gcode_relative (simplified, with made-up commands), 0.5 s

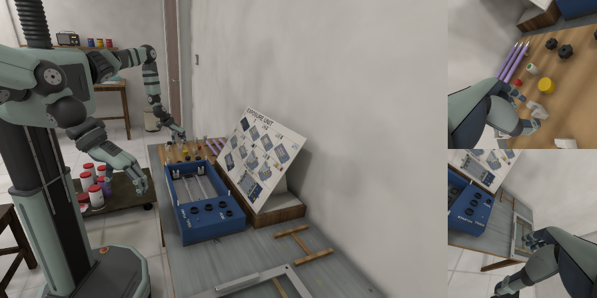R 442 -249 1059, 0 0 -100, 100 1 0, 81, tips 13 -8 104, 18 87 105, 3 87 105, -11 87 102. L 309 476 858, 0 0 -100, -96 -27 0, 24, tips 12 -14 104, 13 -64 105, 6 -37 62, -8 -34 56. Base. Camera 741 -670 1376, -14 90 -42, 98 17 4

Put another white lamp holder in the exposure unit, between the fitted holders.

T2 G91 G1 X2.0 Y-2.0 Z-11.8 A0.0 B0.0 C0.0 S21.0
T2 M100 (thumb) 0.0 -2.9 0.0
T2 M100 (index) 0.0 3.9 0.0
